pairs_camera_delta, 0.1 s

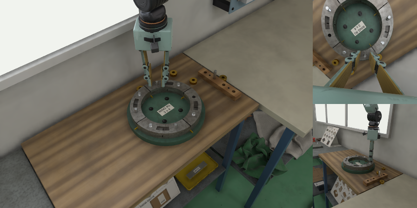R 1 -93 1006, 5 67 74, -99 -4 10, 36. Base. Camera 1585, -5 -67 -74

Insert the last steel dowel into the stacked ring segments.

position x=+3 y=-9 z=-9 | base forward=+0 left=+0 turn_left=+0.0
